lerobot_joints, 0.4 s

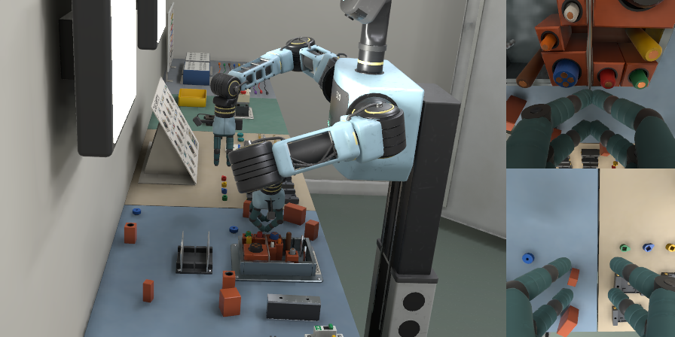R joints 110 80 -122 124 -94 78 -47, 380 -322 1051, 0 0 -100, 0 -100 0, 37, tips 19 -27 131, 19 27 131, -19 27 131, -19 -27 131. L joints 77 17 -112 120 -122 54 112, 265 -75 961, 0 -37 -93, 100 0 0, 0, tips 18 7 129, 19 -4 130, -19 -6 130, -19 5 129. Torso joints 841. Base. Camera 436 1490 1722, -8 -93 -36, -100 6 6
{"right_j1.pos": 109.6, "right_j2.pos": 80.2, "right_j3.pos": -121.8, "right_j4.pos": 123.7, "right_j5.pos": -94.3, "right_j6.pos": 77.9, "right_j7.pos": -46.7, "right_grip.pos": 33, "right_thumb_x.pos": 18.7, "right_thumb_y.pos": -26.7, "right_thumb_z.pos": 130.6, "right_index_x.pos": 18.6, "right_index_y.pos": 26.9, "right_index_z.pos": 130.9, "right_middle_x.pos": -18.6, "right_middle_y.pos": 26.6, "right_middle_z.pos": 131.2, "right_ring_x.pos": -18.6, "right_ring_y.pos": -26.8, "right_ring_z.pos": 131.0, "left_j1.pos": 77.5, "left_j2.pos": 16.9, "left_j3.pos": -112.4, "left_j4.pos": 119.8, "left_j5.pos": -122.3, "left_j6.pos": 53.9, "left_j7.pos": 112.2, "left_grip.pos": 0, "left_thumb_x.pos": 18.2, "left_thumb_y.pos": 7.0, "left_thumb_z.pos": 129.5, "left_index_x.pos": 18.6, "left_index_y.pos": -3.9, "left_index_z.pos": 129.8, "left_middle_x.pos": -18.6, "left_middle_y.pos": -5.5, "left_middle_z.pos": 129.6, "left_ring_x.pos": -18.6, "left_ring_y.pos": 5.3, "left_ring_z.pos": 129.4, "t1.pos": 840.8, "forward.pos": 0.0, "left.pos": 0.0, "turn_left.pos": 0.0}

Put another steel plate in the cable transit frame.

{"right_j1.pos": 109.6, "right_j2.pos": 80.2, "right_j3.pos": -121.8, "right_j4.pos": 123.7, "right_j5.pos": -94.3, "right_j6.pos": 77.9, "right_j7.pos": -46.7, "right_grip.pos": 33, "right_thumb_x.pos": 18.7, "right_thumb_y.pos": -26.9, "right_thumb_z.pos": 130.6, "right_index_x.pos": 18.6, "right_index_y.pos": 27.0, "right_index_z.pos": 131.0, "right_middle_x.pos": -18.6, "right_middle_y.pos": 25.9, "right_middle_z.pos": 130.6, "right_ring_x.pos": -18.6, "right_ring_y.pos": -27.0, "right_ring_z.pos": 130.4, "left_j1.pos": 85.4, "left_j2.pos": 17.0, "left_j3.pos": -110.0, "left_j4.pos": 108.2, "left_j5.pos": -102.0, "left_j6.pos": 61.4, "left_j7.pos": 94.1, "left_grip.pos": 21, "left_thumb_x.pos": 18.2, "left_thumb_y.pos": 20.2, "left_thumb_z.pos": 130.4, "left_index_x.pos": 18.6, "left_index_y.pos": -20.7, "left_index_z.pos": 130.9, "left_middle_x.pos": -18.6, "left_middle_y.pos": -20.6, "left_middle_z.pos": 130.5, "left_ring_x.pos": -18.6, "left_ring_y.pos": 22.1, "left_ring_z.pos": 130.8, "t1.pos": 841.0, "forward.pos": 0.1, "left.pos": 0.0, "turn_left.pos": 0.0}
